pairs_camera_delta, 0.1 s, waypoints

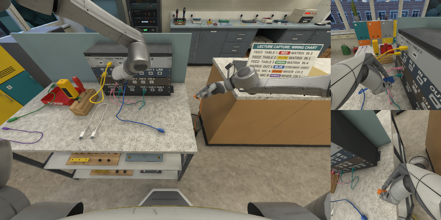R 184 -79 624, -85 51 12, 1 -21 98, 2, tips 16 35 134, 19 57 136, 7 48 67, -11 47 60. L -218 -162 604, -6 18 98, 99 -8 8, 4, tips 16 -37 134, 18 -66 136, 7 -48 67, -11 -46 60. Base. Head 0 48. Camera 1410, 0 -67 -74

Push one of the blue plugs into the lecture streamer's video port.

R: position x=+0 y=+0 z=+1 rotation rx=+0.2 ry=+0.1 rz=+0.0 grip=-2 thumb thumb_x=+1 thumb_y=+16 thumb_z=-5 index index_x=+1 index_y=-15 index_z=-6 middle middle_x=+0 middle_y=+0 middle_z=+0 ring ring_x=+0 ring_y=+1 ring_z=+0 | L: position x=-17 y=+51 z=+97 rotation rx=+0.4 ry=+3.9 rz=+4.0 grip=-4 thumb thumb_x=+1 thumb_y=-32 thumb_z=-14 index index_x=+4 index_y=+31 index_z=-14 middle middle_x=+0 middle_y=-1 middle_z=+0 ring ring_x=+0 ring_y=-1 ring_z=+0 | base forward=+0 left=+0 turn_left=+0.0 | head pan=+0.0 tilt=-0.2
